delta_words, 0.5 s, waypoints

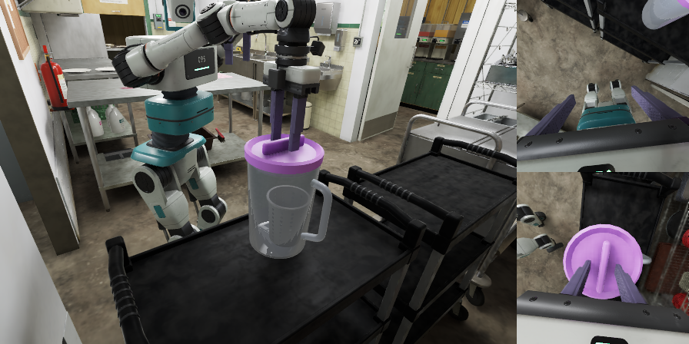R 68 232 597, 0 100 0, 56 0 -83, 55. L -66 101 1017, 0 100 0, -36 0 -93, 128. Camera 1327, 1 47 88, 100 -3 0

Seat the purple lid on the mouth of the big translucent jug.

R left 33 up 67 near 4 tipaway 0 open 25 L right 0
